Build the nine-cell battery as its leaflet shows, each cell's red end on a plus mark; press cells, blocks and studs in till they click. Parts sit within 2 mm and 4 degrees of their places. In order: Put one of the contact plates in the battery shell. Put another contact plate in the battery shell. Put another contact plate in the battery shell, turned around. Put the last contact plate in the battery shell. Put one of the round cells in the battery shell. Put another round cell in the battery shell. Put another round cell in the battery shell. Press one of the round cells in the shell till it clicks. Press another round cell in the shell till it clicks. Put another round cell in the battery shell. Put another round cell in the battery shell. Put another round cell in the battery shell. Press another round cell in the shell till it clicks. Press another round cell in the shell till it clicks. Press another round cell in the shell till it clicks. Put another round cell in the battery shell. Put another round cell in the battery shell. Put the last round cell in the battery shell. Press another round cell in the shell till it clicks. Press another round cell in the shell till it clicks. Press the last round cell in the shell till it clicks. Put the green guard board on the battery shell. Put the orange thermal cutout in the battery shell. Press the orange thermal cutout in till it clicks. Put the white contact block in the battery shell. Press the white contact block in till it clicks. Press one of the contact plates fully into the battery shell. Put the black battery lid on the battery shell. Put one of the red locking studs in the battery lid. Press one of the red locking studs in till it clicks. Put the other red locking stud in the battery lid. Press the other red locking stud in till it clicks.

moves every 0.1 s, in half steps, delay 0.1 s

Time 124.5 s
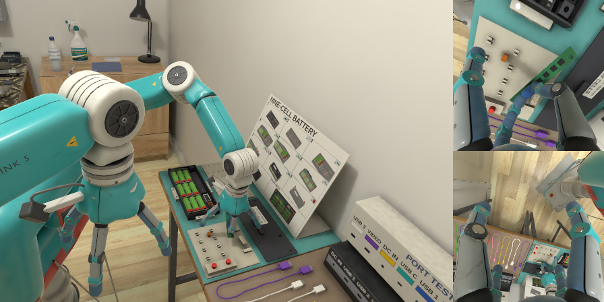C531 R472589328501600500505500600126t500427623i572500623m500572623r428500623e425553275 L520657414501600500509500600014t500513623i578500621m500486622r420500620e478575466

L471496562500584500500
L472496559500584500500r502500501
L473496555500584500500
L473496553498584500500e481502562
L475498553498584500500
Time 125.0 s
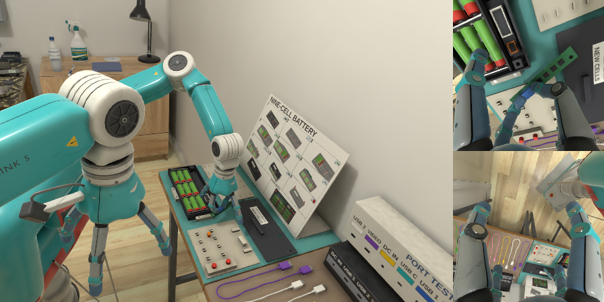C531 R472589328501600500505500600126t500427623i572500623m500572623r428500623e425553275 L513657430501600498577500564014t500513623i576500622m500486622r421500621e474575485

L475496553500584498500
L475498553500584498500
L475498553498584500500
L475496553498584502500
L473496555498586500500e470510552
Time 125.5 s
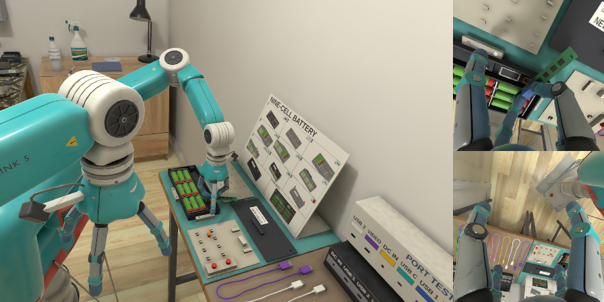C531 R472589328501600500505500600126t500427623i572500623m500572623r428500623e425553275 L507657443500600497600500498014t500513623i576500622m500486622r422500621e468578498

L474496557498586500500e466508550
L472498559500584500500e464510549
L471498564500584502500e460512550
L468496568498582502500e454512551
L466500571498572502500
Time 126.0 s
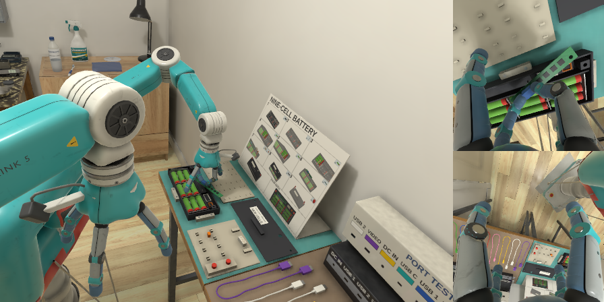C531 R472589328501600500505500600126t500427623i572500623m500572623r428500623e425553275 L499657461496600497563500423014t500513623i576500622m500486622r422500621e456581515

L466504571500556500500
L472508557500532500500
L480508541
L490504521500502500500
hold
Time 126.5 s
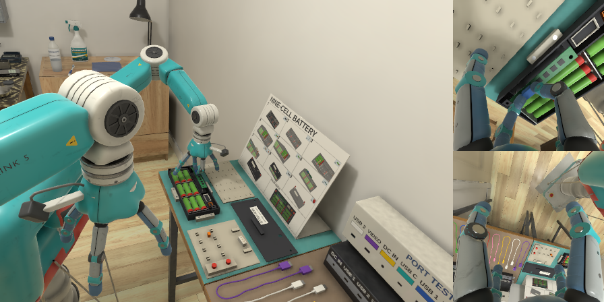C531 R472589328501600500505500600126t500427623i572500623m500572623r428500623e425553275 L493659474496600498540500408014t500513623i576500622m500486622r422500621e446584524

L498498500
hold
L500500500
L500506500
L500514500
L500516500500502500500
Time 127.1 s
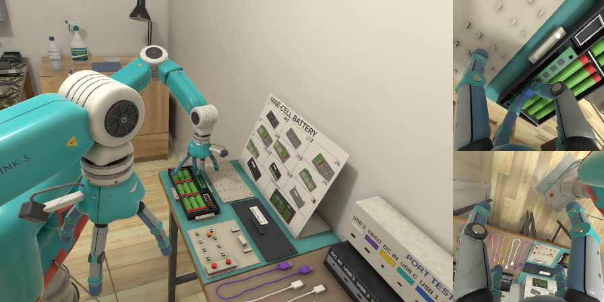C531 R472589328501600500505500600126t500427623i572500623m500572623r428500623e425553275 L493661475495600498540500409014t500513623i576500622m500486622r422500621e446585524

L500512500
L498508500
L498506498
L498504498
L498504500
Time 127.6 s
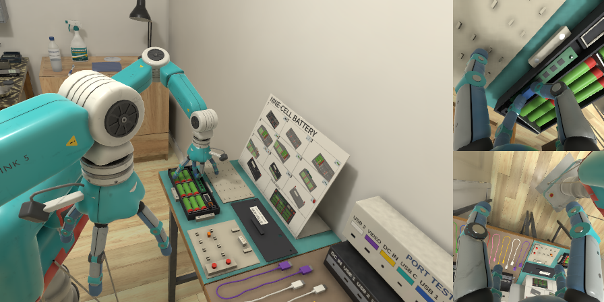C531 R472589328501600500505500600126t500427623i572500623m500572623r428500623e425553275 L493664474495600498540500408014t500513623i576500622m500486622r422500621e447586524

hold
hold
Lt500494497m500509496
L498498500t500498499m500503499
L498496500t500501500m500499500r501500500
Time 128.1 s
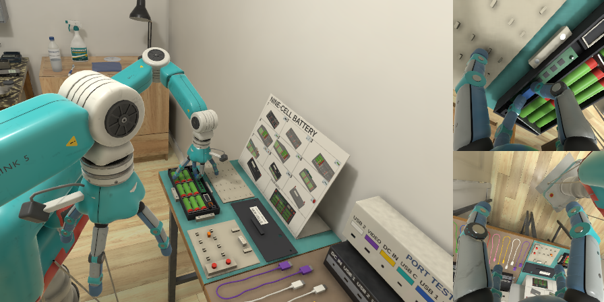C531 R472589328501600500505500600126t500427623i572500623m500572623r428500623e425553275 L493664475495600498540500408014t500513623i576500622m500486622r421500621e447586524

L498492500t500502500m500498500r499500500
L500486500t500502500m500498500r499500500
L500478500r500500501
L498474500t500502500i501500499r500500499
L499472496t500502500i511500494m500499500r492500495
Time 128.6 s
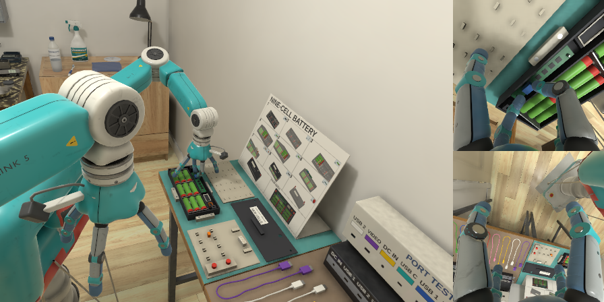C531 R472589328501600500505500600126t500427623i572500623m500572623r428500623e425553275 L493661475495600498540500408019t500516623i576500622m500484623r420500621e446585524

L505472474i513500492m500498500r491500494
L511474448t500501500i513500492r486500490e534482470
L517484420i510500493r490500492e555480451
L522494405502502498500i508500494e568486438
L523498399502504498500e570492429
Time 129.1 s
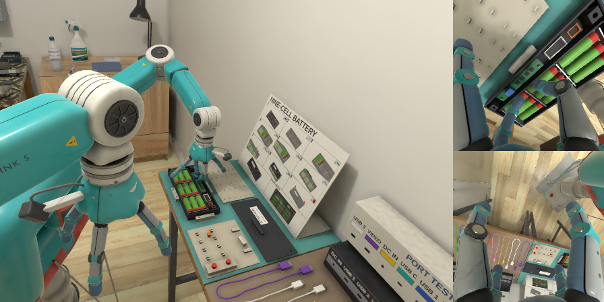C531 R472589328501600500505500600126t500427623i572500623m500572623r428500623e425553275 L497656459496600499539501408023t500518623i593500611m500482623r408500613e457581514

L522498395499504496500i503500497r494500495e565492424
L522498395499504496500
L520498397501504496500r497500497
L522498397501504496500r498500498
L523498399
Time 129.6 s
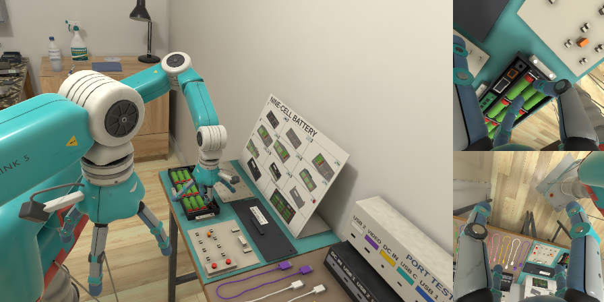C531 R472589328501600500505500600126t500427623i572500623m500572623r428500623e425553275 L503656430499600500535500407023t500518623i596500609m500482623r406500610e473580492

L519506408500504498500r498500498
L517514418r497500497e528508422
L513516438e520510440
L507514459500500498500
L502508481
